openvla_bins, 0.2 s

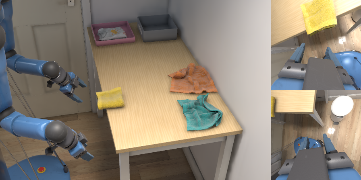R -192 241 1375, 33 45 83, 49 67 -56, 50. L -264 15 1723, 48 47 74, -19 88 -43, 74. Base. Camera 1093, 0 -80 -60

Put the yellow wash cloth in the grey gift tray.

128 128 128 128 128 128 135 128 129 129 143 144 131 200 128 128 128
